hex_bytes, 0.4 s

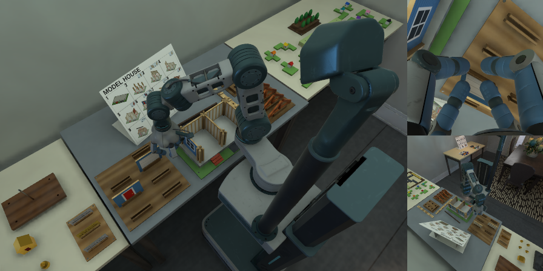R -137 853 519, 2 100 1, -88 2 -48, 26, tips 0 -22 157, 23 0 157, 0 23 157, -23 0 157. Base. Camera 1819, 0 82 57, 100 0 0

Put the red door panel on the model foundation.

914C7E8117EF814B2ED5B800800800800800800800800800800800800800800800
